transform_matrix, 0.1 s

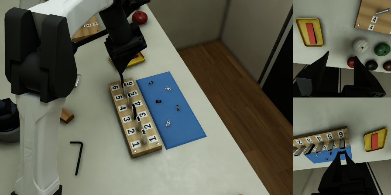R 323 29 101, 24 -4 -97, 1 100 -4, 16. L 398 293 109, 0 2 -100, 4 100 2, 75. Camera 233 -508 619, 19 61 -77, 94 -33 -2
right matrix: -0.971 0.009 0.237 0.323 0.000 0.999 -0.038 0.029 -0.237 -0.037 -0.971 0.101; gripper: 0.016
left matrix: -0.999 0.036 -0.001 0.398 0.036 0.999 0.019 0.293 0.002 0.018 -1.000 0.109; gripper: 0.075

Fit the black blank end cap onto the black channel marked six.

right matrix: -0.973 0.008 0.232 0.323 -0.002 0.999 -0.044 0.030 -0.232 -0.043 -0.972 0.096; gripper: 0.011
left matrix: -0.999 0.036 -0.001 0.398 0.036 0.999 0.018 0.293 0.001 0.018 -1.000 0.109
